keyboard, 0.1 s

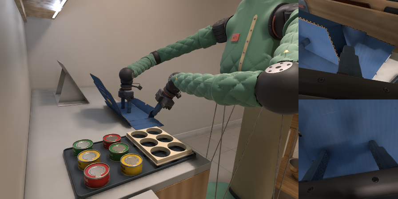R -125 339 1053, 0 100 0, 52 0 -85, 80. L 46 306 907, -46 86 20, 34 38 -86, 0. Base. Camera 1204, 1 25 97, 100 -5 0

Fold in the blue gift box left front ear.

L> a11 w11 i1 l2
